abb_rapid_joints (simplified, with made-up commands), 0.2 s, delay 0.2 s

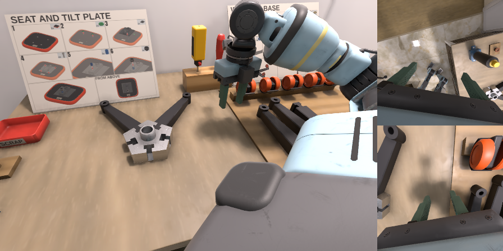R joints 4 87 51 116 97 -109 52, 381 -491 78, 0 1 -100, -45 -89 -1, 48. L joints 160 43 -89 86 -64 115 -105, 502 264 275, 0 -1 -100, 44 -90 1, 110. Torso joints 272. Base. Head -52 40. Camera 206 -67 362, 47 -60 -65, -79 -62 0
T_ROB_R: MoveAbsJ [3.9,87.0,51.2,115.6,96.6,-108.6,51.6], v10, fine, tool0;
T_ROB_R: g_MoveTo 47.7;
T_ROB_L: MoveAbsJ [159.8,42.5,-88.7,85.9,-64.5,115.2,-104.6], v10, fine, tool0;
T_ROB_L: g_MoveTo 110.0;
Set_torso [272.4];
Set_base [0.0,0.0,0.0];
Set_head [-52.0,40.4];

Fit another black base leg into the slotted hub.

T_ROB_R: MoveAbsJ [-14.9,76.7,76.4,123.8,97.5,-115.6,54.8], v600, fine, tool0;
T_ROB_L: MoveAbsJ [160.2,42.3,-88.5,85.6,-64.4,115.5,-104.6], v20, fine, tool0;
Set_torso [269.5];
